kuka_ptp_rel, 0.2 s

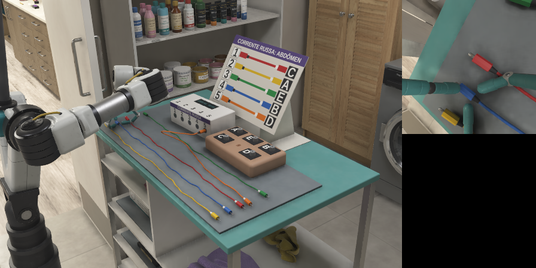R joints 106 -5 -106 73 -69 53 -19, 500 329 -5, 0 42 -91, 0 -91 -42, 29, tips 0 -21 167, 18 10 167, -18 9 167. Torso joints 251. Base. Camera -175 -1384 832, 49 75 -44, 83 -56 -4

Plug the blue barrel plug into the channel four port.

PTP_REL {A1 -0.01, A2 -0.03, A3 0.00, A4 -0.05, A5 0.01, A6 0.02, A7 -0.02}
GRIP(27.0)
SET_thumb({thumb_x 0.0, thumb_y 2.8, thumb_z 0.2})
SET_middle({middle_x 1.8, middle_y 0.3, middle_z 0.7})
